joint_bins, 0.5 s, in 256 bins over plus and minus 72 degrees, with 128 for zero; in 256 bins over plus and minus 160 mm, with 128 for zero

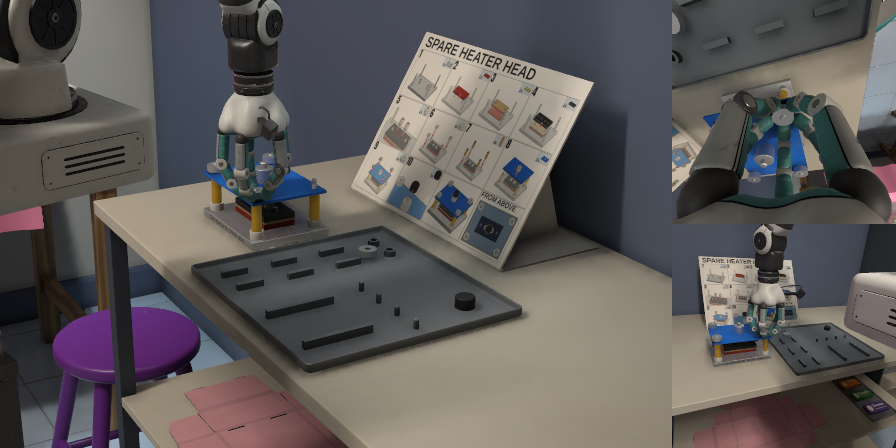R joints -18 36 118 0 26 -83, 493 139 94, 0 0 -100, -18 98 0, 23, tips 0 -20 147, 18 -6 147, 11 15 148, -11 16 147, -21 -6 148. Torso joints 779. Base. Camera -484 -1125 645, 63 69 -36, 74 -67 1

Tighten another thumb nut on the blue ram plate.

128 128 128 128 128 228 7 128 143 117 108 135 111 115 111 110 141 110 110 149 134 110 128 128 128 128
